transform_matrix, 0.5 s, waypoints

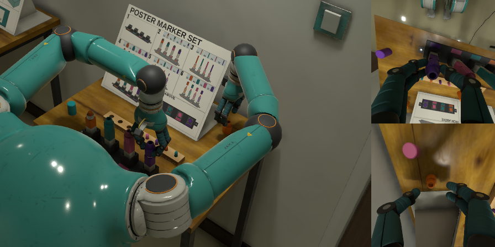R 664 -153 75, 2 7 -100, -98 17 -1, 52, tips 0 -35 145, 12 34 146, -12 34 147. L 370 -40 123, 0 0 -100, -6 100 0, 21, tips 0 21 145, 12 -18 146, -12 -17 147. Base. Camera -436 -502 1069, 67 30 -67, 47 -88 7
right matrix: -0.172 -0.985 0.021 0.664 -0.982 0.174 0.074 -0.153 -0.076 -0.008 -0.997 0.075; gripper: 0.052; thumb: 0.000 -0.035 0.145; index: 0.012 0.034 0.146; middle: -0.012 0.034 0.147
left matrix: -0.998 -0.056 0.002 0.370 -0.056 0.998 -0.005 -0.040 -0.002 -0.005 -1.000 0.123; gripper: 0.021; thumb: 0.000 0.021 0.145; index: 0.012 -0.018 0.146; middle: -0.012 -0.017 0.147
base: 0.000 0.000 0.000

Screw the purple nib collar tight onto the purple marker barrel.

right middle: -0.012 0.034 0.146
left matrix: -0.991 -0.133 0.003 0.370 -0.133 0.991 -0.005 -0.040 -0.003 -0.005 -1.000 0.122; gripper: 0.028; thumb: 0.000 0.024 0.145; index: 0.012 -0.022 0.147; middle: -0.012 -0.021 0.147
